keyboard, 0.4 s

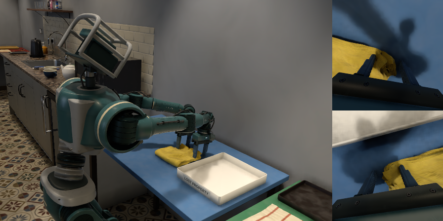R 211 691 1395, -9 99 -6, -80 -10 -59, 58. L 129 691 1500, -9 99 -6, 79 11 60, 60. Base. Camera 1507, 2 31 95, 100 -5 0

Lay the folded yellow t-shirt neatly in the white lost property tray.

R> a6 s4 k1 j1 x16 L> a4 s4 k1 j1 x19
